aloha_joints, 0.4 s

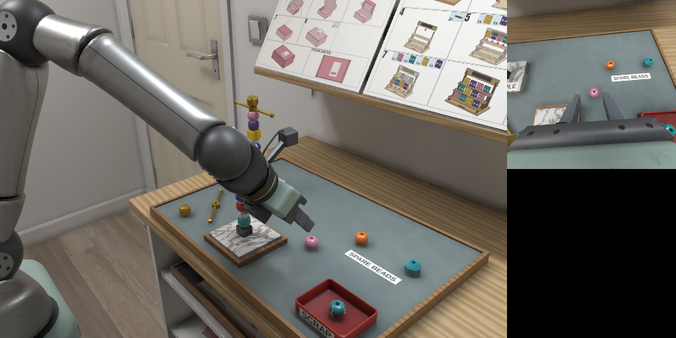R joints -10 21 -64 114 71 51 -94, 490 -297 96, 64 0 -77, -1 -100 0, 42. Torso joints 376. Camera 30 -779 525, 54 71 -44, 78 -62 -4
[-0.169, 0.367, -1.119, 1.986, 1.231, 0.886, -1.634, 0.38, 0.376]

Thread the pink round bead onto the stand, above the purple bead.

[-0.115, 0.433, -1.064, 1.946, 1.296, 0.894, -1.654, 0.38, 0.376]
